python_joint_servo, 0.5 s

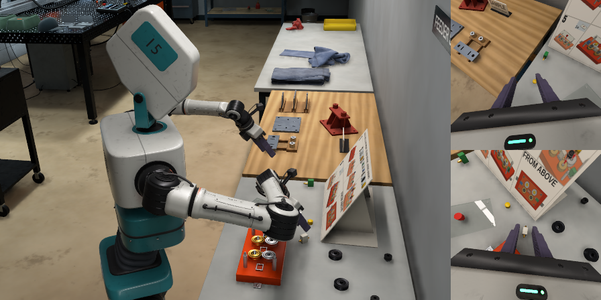R joints 76 27 -94 103 -138 70 72, 549 -46 76, 54 12 -83, 23 -97 0, 34. L joints 72 64 -74 102 -125 69 54, 594 379 160, 56 12 -82, 21 -98 0, 54. Torso joints 404. Base. Camera -121 -1372 1059, 26 87 -43, 95 -31 -3
right.servo_j([1.318, 0.469, -1.646, 1.796, -2.401, 1.221, 1.263])
right.gripper.move(0.034)
left.servo_j([1.254, 1.121, -1.286, 1.783, -2.184, 1.205, 0.936])
left.gripper.move(0.054)
torso.move(0.404)
base.move(0.000, 0.000, 0.000)

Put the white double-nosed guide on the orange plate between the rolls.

right.servo_j([1.279, 0.451, -1.657, 1.764, -2.456, 1.209, 1.304])
